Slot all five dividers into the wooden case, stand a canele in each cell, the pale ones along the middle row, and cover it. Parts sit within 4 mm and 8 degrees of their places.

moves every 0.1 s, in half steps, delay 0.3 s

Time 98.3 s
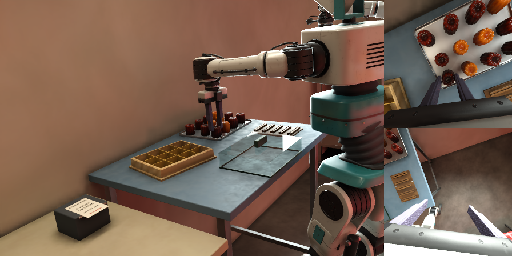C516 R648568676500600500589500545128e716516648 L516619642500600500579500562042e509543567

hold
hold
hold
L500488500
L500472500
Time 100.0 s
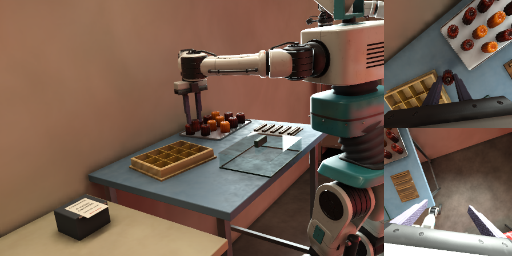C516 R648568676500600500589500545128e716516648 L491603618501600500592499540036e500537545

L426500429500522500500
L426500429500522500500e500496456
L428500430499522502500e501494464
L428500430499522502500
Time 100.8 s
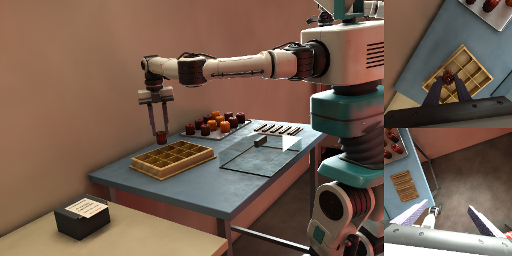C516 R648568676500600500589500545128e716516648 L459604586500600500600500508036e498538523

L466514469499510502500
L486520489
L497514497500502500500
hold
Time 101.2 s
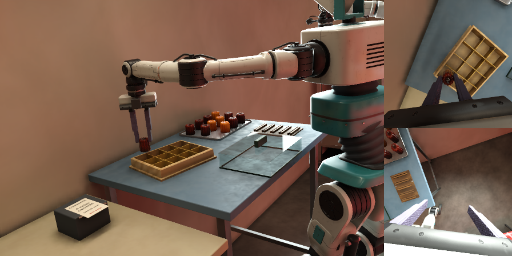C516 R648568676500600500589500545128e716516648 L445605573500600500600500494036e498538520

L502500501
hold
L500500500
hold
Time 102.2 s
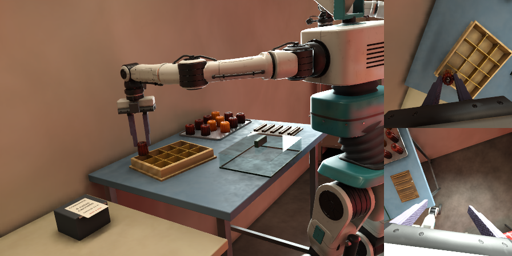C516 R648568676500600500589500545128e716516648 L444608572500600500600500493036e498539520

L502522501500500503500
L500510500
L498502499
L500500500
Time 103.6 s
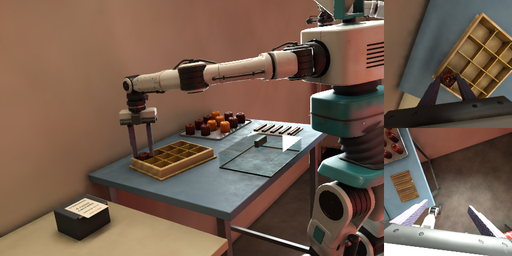C516 R648568676500600500589500545128e716516648 L444618573499600500600501493049e498542520

L550476552
L565492566498502499500e496492520
L571500574e497494526
L571500574501502498500e499498530
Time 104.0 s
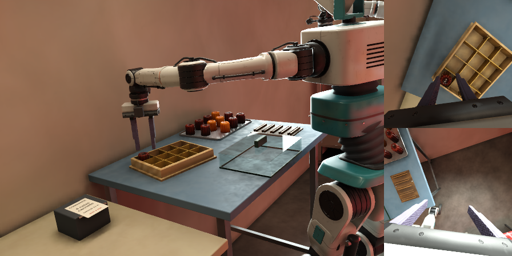C516 R648568676500600500589500545128e716516648 L448611577499600500600501493049e498540520

L571500571e498500534
L571500571e500500541
L571500571500502500500e502500548
L570500573e505500551
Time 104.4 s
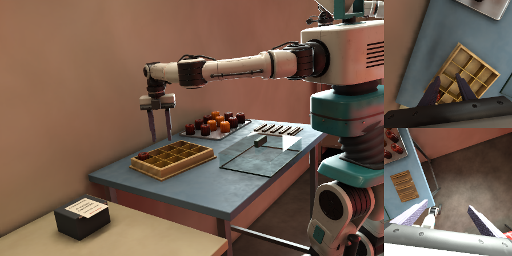C516 R648568676500600500589500545128e716516648 L463610592499600500600501491049e498539525

L570500573501502498500e507496555
L571500571501502498500
L571500571
L572500573500502500500
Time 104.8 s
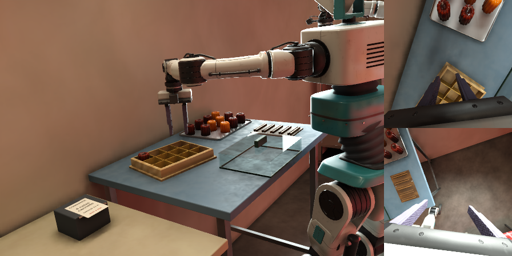C516 R648568676500600500589500545128e716516648 L479610608499600500600501490049e498539536

L571500574
L570500573501502498500
L569500570
L571500571500502500500
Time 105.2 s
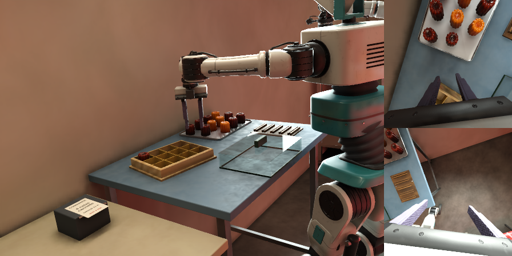C516 R648568676500600500589500545128e716516648 L495610624500600500599500489049e501539550

L571500571
L569500570502502501500
L563502565503502500500
L552508556501502498500
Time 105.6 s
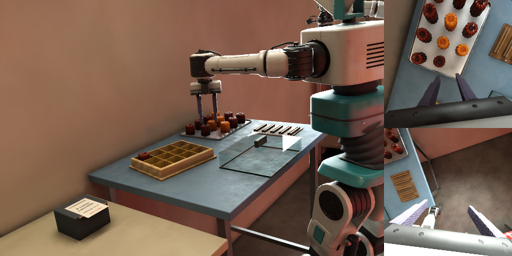C516 R648568676500600500589500545128e716516648 L511610640500600499599500488049e508539566

L532516534
L513520513
L502514504
hold
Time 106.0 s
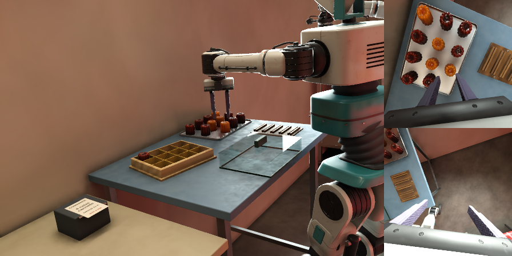C516 R648568676500600500589500545128e716516648 L524610653500600500599500486049e518540580

L500500500
hold
hold
L500510500
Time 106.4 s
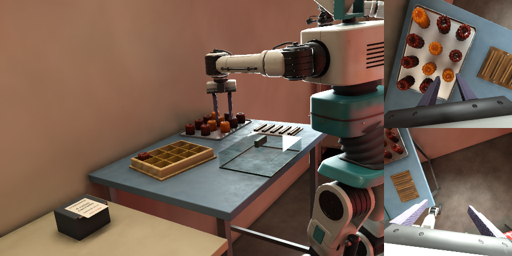C516 R648568676500600500589500545128e716516648 L527614657500600500599500486049e520542582

L501520498500502500500
L501526498
L502522501
L502514501
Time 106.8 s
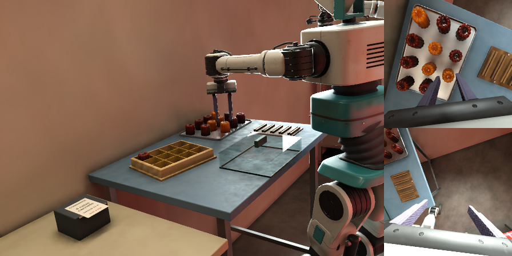C516 R648568676500600500589500545128e716516648 L527615656500600500599500486049e520542582

hold
hold
L500500500500502500493
hold
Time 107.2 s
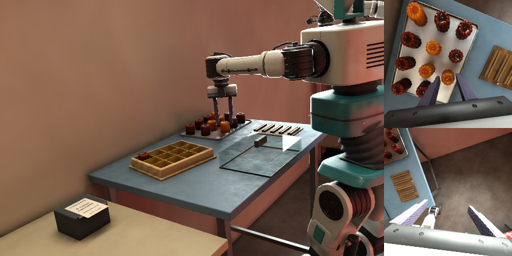C516 R648568676500600500589500545128e716516648 L527619656500600500599500485049e520544582

hold
hold
hold
hold
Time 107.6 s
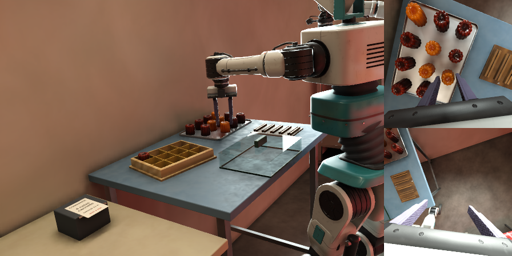C516 R648568676500600500589500545128e716516648 L527619656500600500599500484049e520544582

hold
hold
L500500500500500500493
hold
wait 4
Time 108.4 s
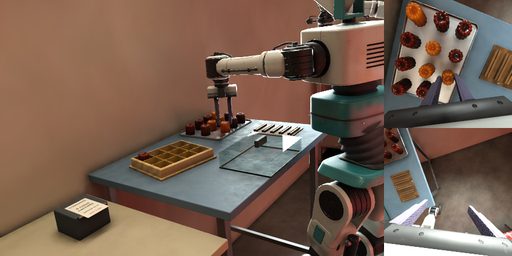C516 R648568676500600500589500545128e716516648 L527619656500600500599500484040e520544582

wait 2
L500486500
L500470500
L498444499
L493426489
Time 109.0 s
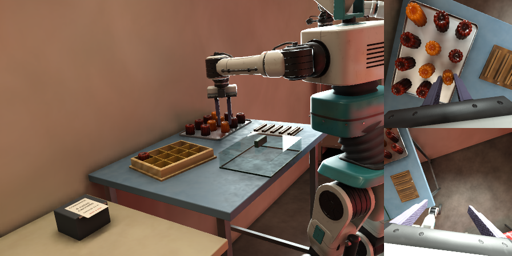C516 R648568676500600500589500545128e716516648 L527619656500600500599500484036e520544582

L471438463500498500500
L450466435
L438486421500498500500e444486420
L437496417500498500500
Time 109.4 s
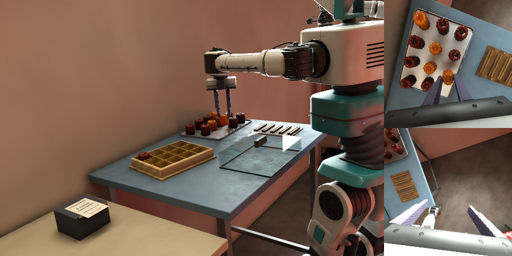C516 R648568676500600500589500545128e716516648 L527610656500600500599500484036e518539581

L436500414
L435500415497498500500
L435500415497496500500
L437500417
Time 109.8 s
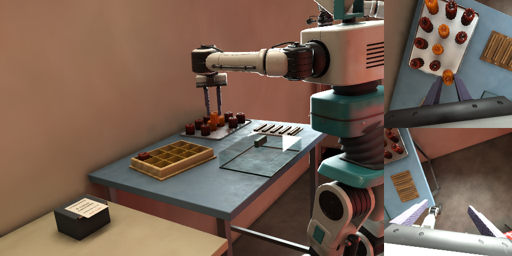C516 R648568676500600500589500545128e716516648 L514603639500600501599500486036e507536564

L437500417500498500500
L435500415
L435500415498498499500
L435500415
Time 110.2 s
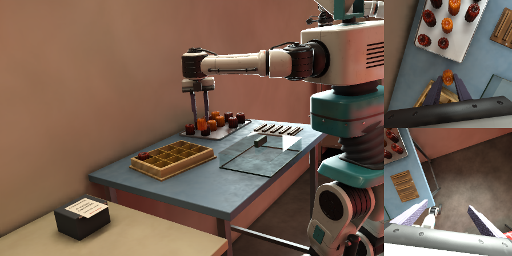C516 R648568676500600500589500545128e716516648 L499603620500600500599500488036e500537545

L435500415500498500500
L435500415499496502500
L435498415
L437498417
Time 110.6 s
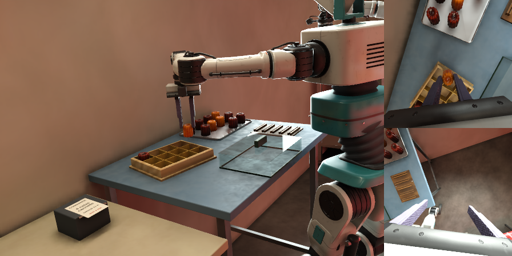C516 R648568676500600500589500545128e716516648 L485603601500600500599500489036e498538527

L437500417500498500500
L437502417
L440500422500498500500
L447500433
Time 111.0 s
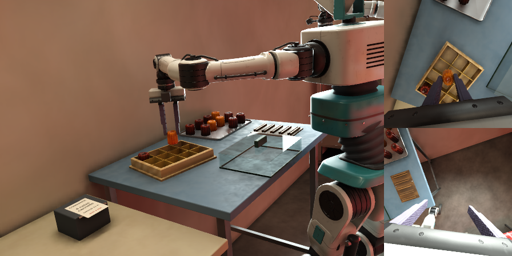C516 R648568676500600500589500545128e716516648 L470603583500600500600500491036e499539513

L463502454499498502500
L479504472
L492502488
hold
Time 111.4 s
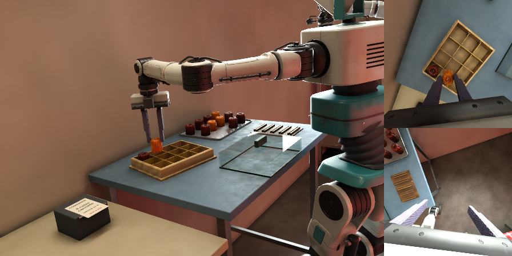C516 R648568676500600500589500545128e716516648 L457603565500600501600500492036e501539504

hold
hold
hold
L500508500
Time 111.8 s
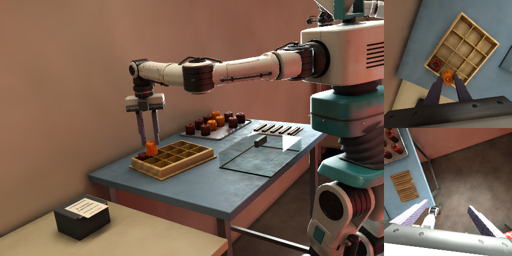C516 R648568676500600500589500545128e716516648 L454604562500600500600500493036e502539503

L499520502
L500534500
L499546502
L500546500
L500538500
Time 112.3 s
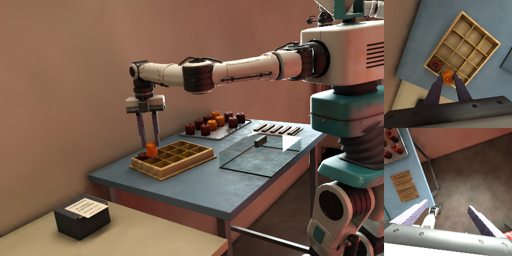C516 R648568676500600500589500545128e716516648 L454605562500600500600500493036e502539503

L500526500
L500516500
L500508500
hold
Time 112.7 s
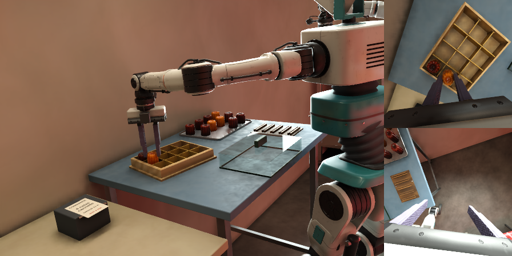C516 R648568676500600500589500545128e716516648 L454616562500600500600500493036e501541504

hold
L500500500500500500513
hold
hold
hold
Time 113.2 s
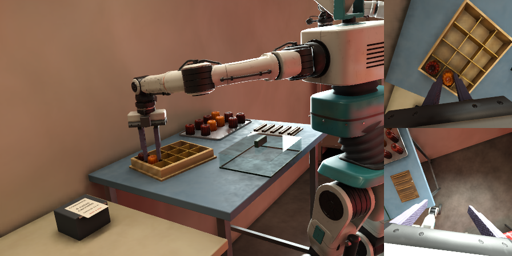C516 R648568676500600500589500545128e716516648 L454618562500600500600500493036e501541504

L500498500
L500486500
L503474505
L514464527
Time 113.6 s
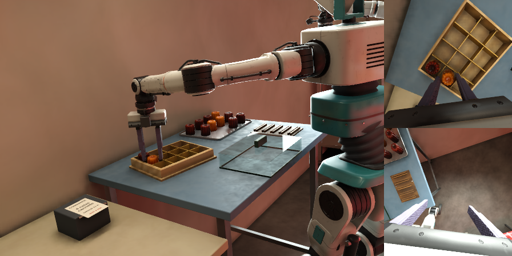C516 R648568676500600500589500545128e716516648 L454618562500600500600500493049e501541504

L528464551498502499500e492490525
Re500494500 L541478573498504499500e488490539
L548494589500504500500e488494549
Re498500499 L552500594e489498558
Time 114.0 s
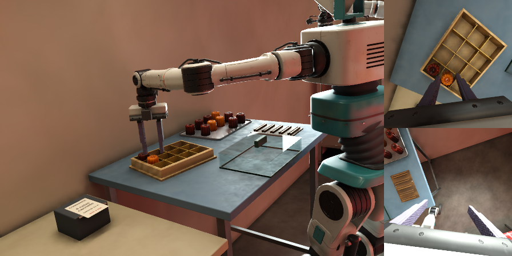C516 R648568676500600500589500545128e716516648 L456612566500600500600500493049e501540504

L553500596500504500500
L552500594
L552500594501504498500
L552500594
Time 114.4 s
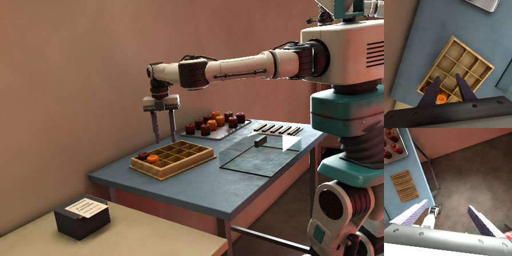C516 R648568676500600500589500545128e716515648 L467610585500600500600500490049e499539515

L555500594500504500500
L555500594
Re501500498 L552500594502504501500e515494582
L552500594
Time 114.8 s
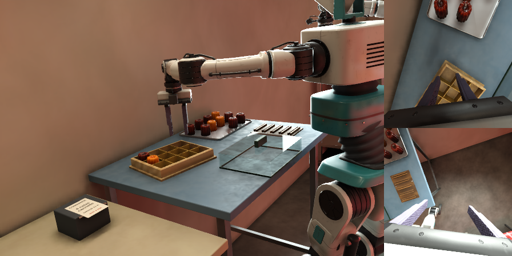C516 R648568676500600500589500545128e716515648 L477610604500600500599500488049e498539532

L552500594503504500500
L553500596501504498500
L552500594500504500500
L548502589
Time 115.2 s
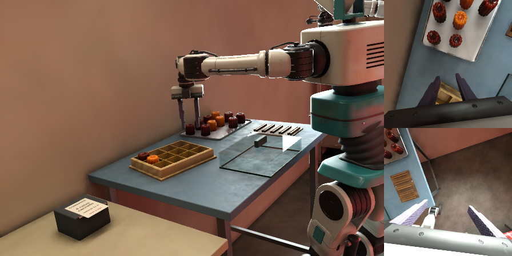C516 R648568676500600500589500545128e716515648 L489610625500600499599500485049e501538551

L541506576502502501500
L526516547502502501500
L510522519
L501516506
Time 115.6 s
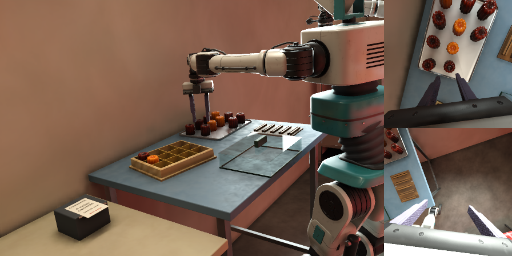C516 R648568676500600500589500545128e716515648 L502610648500600499598499482049e511539572

hold
hold
hold
hold
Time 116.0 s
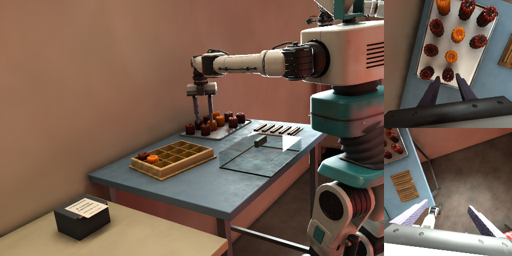C516 R648568676500600500589500545128e716515648 L504614652500600500598500482049e517541578

L501510498
L501520498
L498526499
L500522500
L502512501
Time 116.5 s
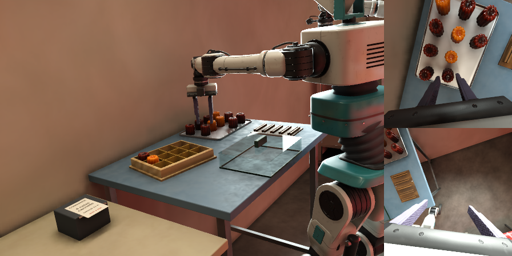C516 R648568676500600500589500545128e716515648 L504614652500600500598500482049e516542578

hold
hold
L500500500501500498493
hold
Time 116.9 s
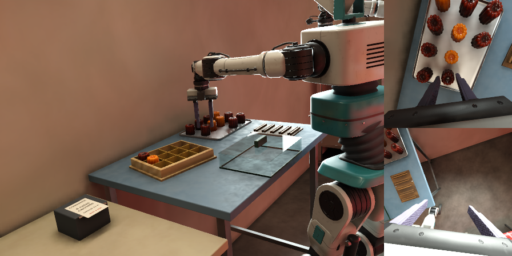C516 R648568676500600500589500545128e716515648 L504619652500600500598500482049e517544578

L500500500500500500500
hold
hold
hold
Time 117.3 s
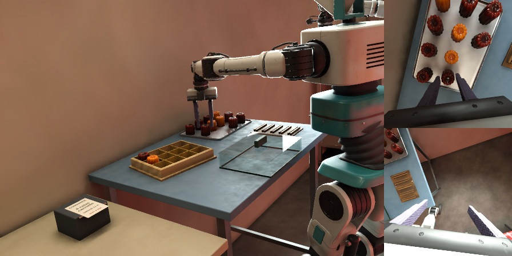C516 R648568676500600500589500545128e716515648 L504619652500600500598500482049e516544578

hold
hold
L500500500500500500493
hold
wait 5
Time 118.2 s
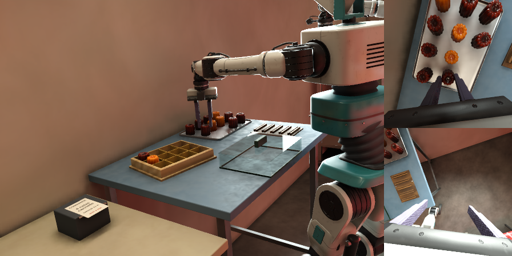C516 R648568676500600500589500545128e716515648 L504619652500600500598500482039e517544578

hold
L500488500
L498472499
L498444496
L496424489
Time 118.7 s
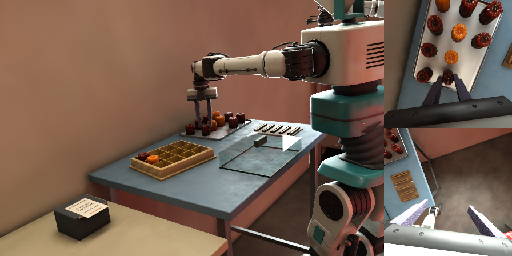C516 R648568676500600500589500545128e716515648 L505619652500600500598500482036e517544578

L483438455500498500500
L468468422
L460488404500496500500
L459496399
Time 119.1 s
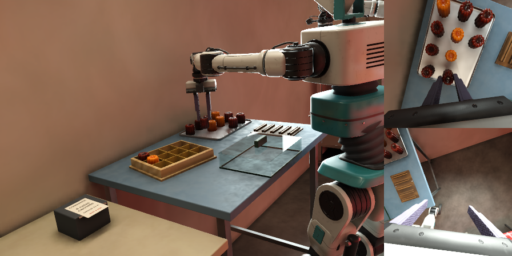C516 R648568676500600500589500545128e716515648 L504608651500600500598500482036e515538576

L462500399498496499500
L461500400
L461500400498498499500e480496405
L461500400498496499500
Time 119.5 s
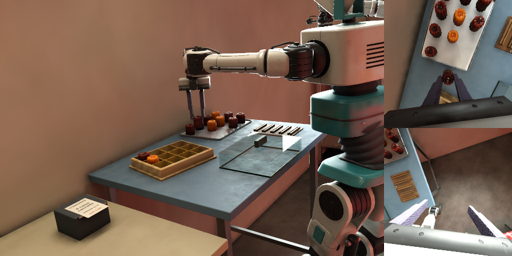C516 R648568676500600500589500545128e716515648 L496603631499600501599501484036e503536556

L461500400
L459500399498498499500
L459500399498496499500
L461500400
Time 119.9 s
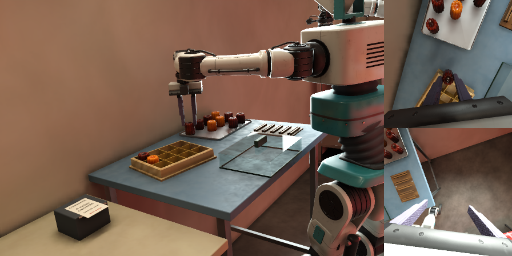C516 R648568676500600500589500545128e716515648 L487603609500600501599500487036e498536534

L459500402499496502500
L459500402
L461500400498498499500
L462500401498496499500
